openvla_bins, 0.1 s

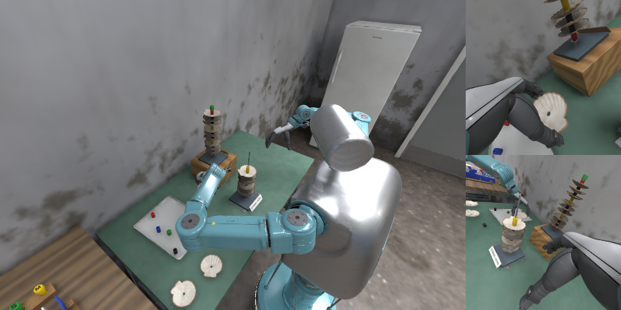R 247 -44 1153, -8 94 34, -99 -12 9, 96, tips 15 -13 123, 24 106 124, 7 106 125. L -130 163 1066, 7 71 70, 77 41 -49, 85, tips 15 2 124, 24 -98 125, 6 -97 125. Base. Camera 930, 4 -79 -61

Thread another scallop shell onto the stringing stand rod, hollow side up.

128 128 128 128 128 128 255 128 128 128 128 128 128 128 128 128 135 118 118 129 140 135 186 128 128 128 128 128 128 128 128 128 128 128 128
